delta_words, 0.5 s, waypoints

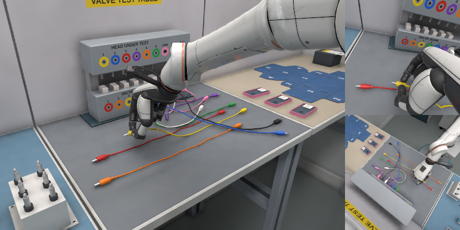R -107 411 682, -31 94 -14, -32 3 95, 0, tips 24 51 154, 26 79 156, 9 64 89, -15 61 80, -31 59 73. Base. Camera 1312, 1 45 89, 100 -1 0

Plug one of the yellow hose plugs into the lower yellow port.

R left 1 up 10 away 61 tipaway 2 cw 22 tipright 5t501508496i502493497r500500500l501500500 B500500500
